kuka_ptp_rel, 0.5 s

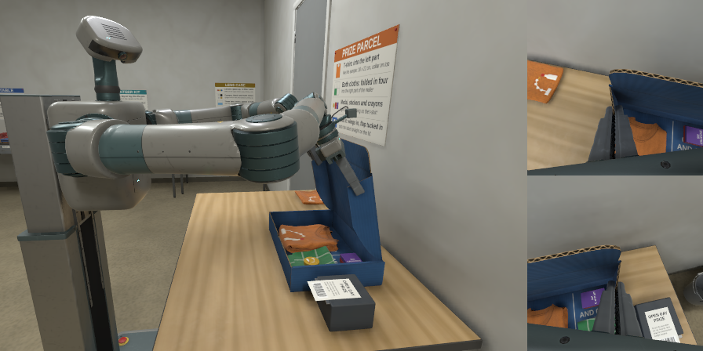R joints 94 33 -83 100 -118 91 86, 749 -178 1059, 54 -12 -83, -34 -94 -8, 3. L joints 95 34 -84 100 -118 91 86, 747 188 1059, 54 13 -83, 35 -93 8, 3. Torso joints 678. Base. Camera 386 -908 1302, 13 96 -26, 99 -13 1

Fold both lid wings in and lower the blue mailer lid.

R: PTP_REL {A1 -0.07, A2 -2.71, A3 0.54, A4 -2.83, A5 -0.07, A6 3.42, A7 7.63}
R: GRIP(5.1)
L: PTP_REL {A1 0.62, A2 -2.49, A3 -0.72, A4 -2.39, A5 0.28, A6 2.54, A7 8.42}
L: GRIP(4.8)
SET_torso({t1 -0.8})
